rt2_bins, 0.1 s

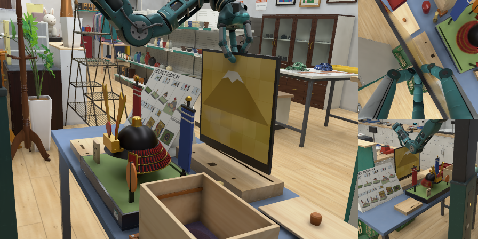R 530 -256 1127, -7 -34 -94, -34 89 -30, 2, tips 0 -6 151, 13 8 153, -6 3 150. Base. Camera -263 -943 1208, 62 74 -26, 77 -64 5

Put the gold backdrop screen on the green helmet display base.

0 114 131 129 128 128 128 211 128 128 128 128 128 128 128 128 128 128 128 128
